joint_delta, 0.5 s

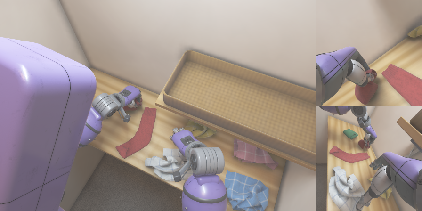R joints 23 20 -6 128 44 -97 -21, 380 -131 963, 0 0 -100, 65 76 0, 96, tips 15 -12 123, 21 106 124, 4 107 125, -13 107 122. L joints 29 16 -21 100 5 -63 21, 526 135 870, 16 -1 -99, -98 9 -16, 0, tips 16 -41 123, 17 -56 124, 7 -45 63, -10 -43 55. Torso joints 505. Base. Camera 132 -212 1748, 42 26 -87, 44 -90 -5

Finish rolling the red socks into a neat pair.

Rt500500500i500500500m500500500r500500500 L492548530641549466477500t505462477i508537477m500500500r500500500 B500500500
